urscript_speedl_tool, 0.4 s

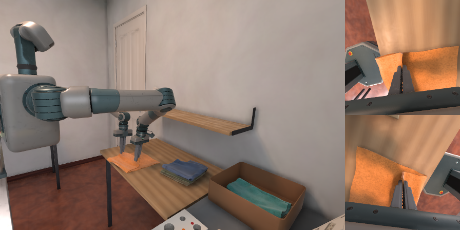R -218 506 1046, -16 99 0, -57 -9 -82, 3. L -349 511 1162, -3 99 -12, 77 10 64, 3. Base. Camera 564, 1 19 98, 100 -4 0

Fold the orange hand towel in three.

speedl(in_tool([-0.012, 0.084, -0.049, -0.08, -0.01, 0.23]), a=5) # right
rq_move(248) # right
speedl(in_tool([-0.011, -0.065, -0.056, 0.11, 0.00, -0.01]), a=5) # left
rq_move(248) # left
set_base([0.000, 0.000, 0.000])
